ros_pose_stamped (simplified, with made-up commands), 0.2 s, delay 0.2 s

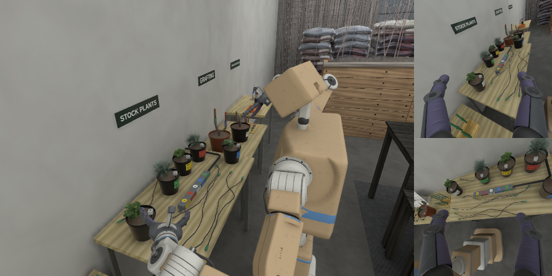R 306 -362 542, 62 26 -74, -6 -93 -37, 126, tips 0 -74 146, 0 74 147. L 380 383 451, 58 -78 -22, -81 -52 -28, 126, tips 0 75 146, 0 -74 147. Base. Camera -15 850 983, 40 -82 -42, -91 -42 -5
right_pose: {position: {x: 0.3062, y: -0.3617, z: 0.5421}, orientation: {x: -0.929, y: 0.088, z: -0.316, w: 0.169}}
right_gripper: {position: 0.1261}
right_thumb: {thumb_x: 0.0000, thumb_y: -0.0744, thumb_z: 0.1461}
right_index: {index_x: 0.0000, index_y: 0.0736, index_z: 0.1467}
left_pose: {position: {x: 0.3795, y: 0.3826, z: 0.4512}, orientation: {x: 0.641, y: -0.448, z: 0.591, w: 0.197}}
left_gripper: {position: 0.1261}
left_thumb: {thumb_x: 0.0000, thumb_y: 0.0746, thumb_z: 0.1460}
left_index: {index_x: 0.0000, index_y: -0.0741, index_z: 0.1465}
base: {forward: 0.0000, left: 0.0000, turn_left: 0.000}

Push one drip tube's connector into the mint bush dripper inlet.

right_pose: {position: {x: 0.3065, y: -0.3632, z: 0.5416}, orientation: {x: -0.929, y: 0.088, z: -0.316, w: 0.170}}
left_pose: {position: {x: 0.3799, y: 0.3812, z: 0.4517}, orientation: {x: 0.641, y: -0.448, z: 0.591, w: 0.197}}
base: {forward: 0.0593, left: -0.1018, turn_left: 0.006}
